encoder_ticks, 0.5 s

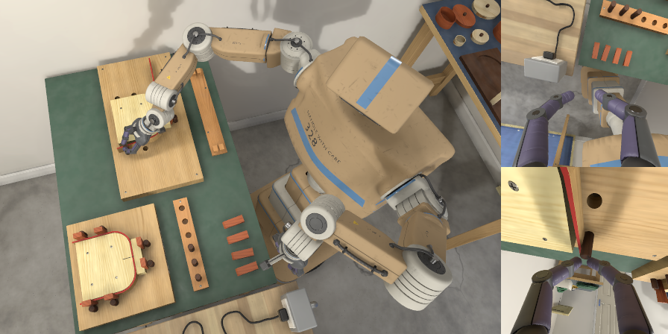R joints 82 48 -99 79 -47 -34 33, 578 -445 93, 59 -26 -77, 24 96 -14, 7, tips 0 -12 146, 0 11 147. L joints 134 22 -106 101 -84 40 -104, 361 190 333, 0 0 -100, 0 -100 0, 32, tips 0 24 146, 0 -24 147. Torso joints 565. Base. Camera 575 246 1327, -25 -30 -92, -85 53 6
2978,2595,924,2946,1512,1660,2424,7,0,-12,146,0,11,147,3578,2294,840,3200,1094,2501,864,32,0,24,146,0,-24,147,565,0,0,2048

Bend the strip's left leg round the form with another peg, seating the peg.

2952,2584,915,2920,1553,1659,2407,7,0,-13,146,0,12,147,3578,2294,840,3200,1094,2501,864,32,0,25,147,0,-24,147,565,0,0,2048
